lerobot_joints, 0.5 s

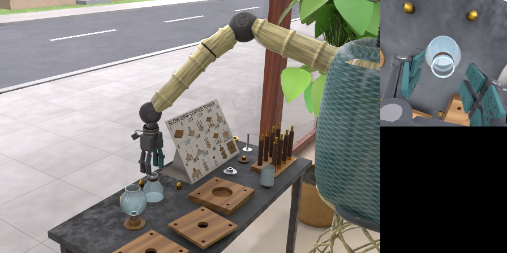R joints 110 -2 33 78 -45 -46 53, 824 65 143, 0 0 -100, -7 -100 0, 64. Torso joints 715. Base. Camera -118 1305 919, 49 -79 -36, -85 -53 1
{"j1.pos": 110.3, "j2.pos": -1.6, "j3.pos": 32.7, "j4.pos": 77.8, "j5.pos": -44.6, "j6.pos": -45.6, "j7.pos": 52.8, "grip.pos": 57, "t1.pos": 715.0, "forward.pos": 0.0, "left.pos": 0.0, "turn_left.pos": 0.0}

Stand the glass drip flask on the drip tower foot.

{"j1.pos": 109.8, "j2.pos": -1.8, "j3.pos": 32.4, "j4.pos": 77.6, "j5.pos": -44.6, "j6.pos": -45.2, "j7.pos": 52.9, "grip.pos": 57, "t1.pos": 714.8, "forward.pos": 0.1, "left.pos": 0.0, "turn_left.pos": 0.0}
